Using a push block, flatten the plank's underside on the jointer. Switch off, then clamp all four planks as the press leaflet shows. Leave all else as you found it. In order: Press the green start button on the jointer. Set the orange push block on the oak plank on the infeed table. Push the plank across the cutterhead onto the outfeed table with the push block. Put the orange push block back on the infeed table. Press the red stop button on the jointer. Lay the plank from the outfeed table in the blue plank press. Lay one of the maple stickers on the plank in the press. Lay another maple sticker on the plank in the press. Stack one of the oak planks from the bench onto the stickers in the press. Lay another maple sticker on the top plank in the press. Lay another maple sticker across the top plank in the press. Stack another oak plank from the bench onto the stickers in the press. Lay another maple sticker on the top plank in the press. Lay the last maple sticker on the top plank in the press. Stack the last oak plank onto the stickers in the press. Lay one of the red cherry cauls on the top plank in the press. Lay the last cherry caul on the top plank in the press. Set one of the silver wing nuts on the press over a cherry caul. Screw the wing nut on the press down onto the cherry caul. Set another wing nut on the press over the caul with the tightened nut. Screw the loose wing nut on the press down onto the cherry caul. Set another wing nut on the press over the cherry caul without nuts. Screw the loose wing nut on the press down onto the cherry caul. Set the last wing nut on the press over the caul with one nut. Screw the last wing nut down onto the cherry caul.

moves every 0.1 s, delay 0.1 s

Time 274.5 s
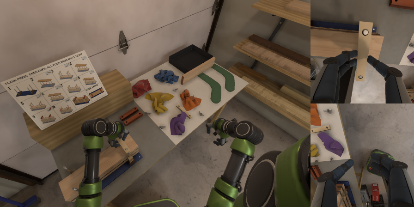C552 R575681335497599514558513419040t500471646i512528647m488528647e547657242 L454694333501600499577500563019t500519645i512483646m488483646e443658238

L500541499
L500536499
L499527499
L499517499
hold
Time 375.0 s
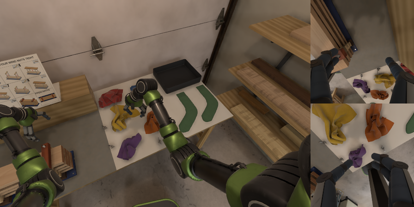C552 R473679369500600500600500493044t500469646i512530647m488530647e530645293 L349681347500600500509500600113t500566645i512436646m488436647e407642268

hold
hold
hold
hold
L505497499t500498500i500502500m500501500
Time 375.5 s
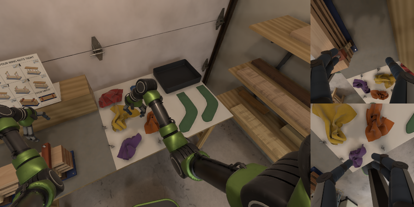C552 R474679369500600501600500493044t500469646i512530647m488530647e531645293 L349682347500600500509500600113t500566645i512436646m488436647e408642269

L518492496497503498500t500490500i500510500m500509500
L534489494494505496500t500487500i500513500m500512500
L549498496493506495500t500487500i500513500m500512500
L557512501493506495500t500487500i500513500m500512500
L561525504494506495500t500487500i500513500m500512500
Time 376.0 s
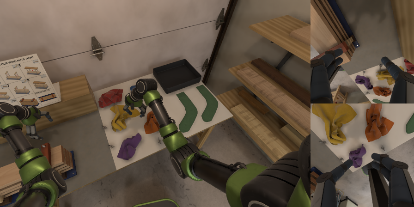C552 R474679369500600501600500493044t500469646i512530647m488530647e531645293 L362681346504600493514506599082t500550645i512452646m488450647e412644268

L561531506495506496500t500487500i500512500m500512500
L560534505497505497500t500488500i500512500m500512500
L560536504498505498500t500488500i500512500m500512500
L560537503499505499500t500488500i500512500m500512500
L560537502499505499500t500499500i500501500m500501500
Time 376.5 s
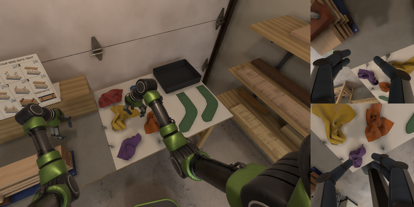C552 R473679369500600501600500493044t500469646i512530647m488530647e531645293 L385694348507599488522510597044t500530645i512470646m488468647e423649265

L559538501500505500500t500496499i500503499m500504499
L559538499501505500500t500497500i500503500m500504500
L559539497503505501500
L559539496504505502500i500503501m500504501
L558539494505505503500t500497500i500502500m500503500
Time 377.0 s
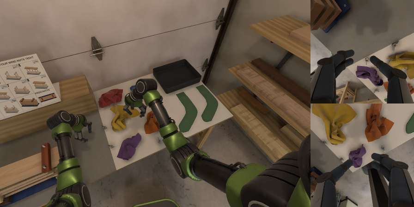C552 R473679369500600501600500493044t500469646i512530647m488530647e530645293 L408710348505599489529509595035t500526645i512474647m488473647e433654257

L558539493506505503500t500491498i500506499m500506499
L558539491508504503500t500500501i500501500m500501500
L555537490509504503500t500503501
L540526491508503503500
L523514494t500502500
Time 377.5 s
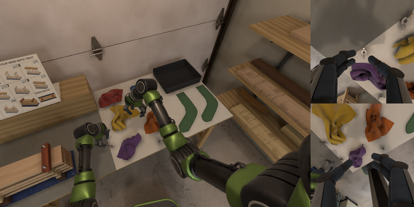C552 R473679369500600501600500493044t500469646i512530647m488530647e530645293 L428724346501600497533503594031t500525646i512477647m488476647e441657246

Li500499500
hold
hold
hold
L498507501500493500500
